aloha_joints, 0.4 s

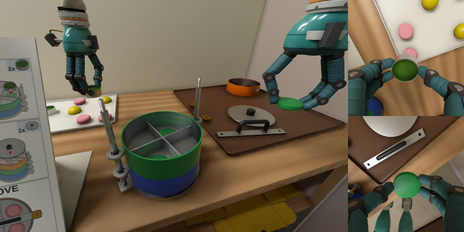R joints 102 29 -88 65 102 -80 136, 545 -31 143, 0 -1 -100, 16 -99 1, 38, tips 0 -28 145, 12 27 146, -12 27 146. L joints 106 92 -116 103 -79 65 49, 413 452 129, 0 6 -100, 91 41 2, 37, tips 0 27 145, 12 -27 147, -12 -27 147. Torso joints 480. Base. Head 30 30. Camera 187 45 260, 75 43 -50, 50 -87 0
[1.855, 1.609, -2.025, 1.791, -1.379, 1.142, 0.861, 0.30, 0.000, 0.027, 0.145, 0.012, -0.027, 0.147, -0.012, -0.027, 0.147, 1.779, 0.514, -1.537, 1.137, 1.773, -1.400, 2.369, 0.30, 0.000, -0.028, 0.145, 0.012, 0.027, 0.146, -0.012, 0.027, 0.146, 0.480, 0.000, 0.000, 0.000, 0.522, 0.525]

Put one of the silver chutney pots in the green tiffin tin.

[1.935, 1.488, -1.997, 1.952, -1.380, 1.187, 0.655, 0.18, 0.000, 0.019, 0.143, 0.012, -0.019, 0.145, -0.012, -0.020, 0.145, 1.777, 0.513, -1.537, 1.135, 1.773, -1.399, 2.368, 0.18, 0.000, -0.020, 0.143, 0.012, 0.021, 0.145, -0.012, 0.022, 0.145, 0.481, 0.000, 0.000, 0.000, 0.522, 0.525]
